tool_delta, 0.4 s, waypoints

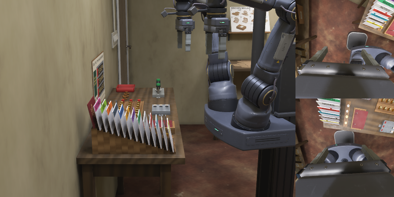R 155 195 1632, 0 100 0, -20 0 98, 110. L 230 175 1280, 0 100 0, -20 0 98, 110. Base. Camera 619, 0 25 97, 100 1 0

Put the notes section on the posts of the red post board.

R500496500499500500500 L500495501500500500500 B530593577
